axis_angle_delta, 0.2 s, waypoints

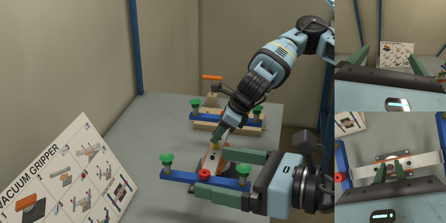R 580 -144 165, 51 1 -86, 2 -100 0, 24. L 472 370 435, 99 -15 -8, -16 -98 -9, 110. Base. Camera 373 870 825, 29 -83 -48, -95 -31 -5

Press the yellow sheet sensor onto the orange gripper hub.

right position: 0.1 0.0 0.3; rotation: -0.62 0.75 0.23 0.1; gripper: 3.4
left position: 0.0 0.0 0.0
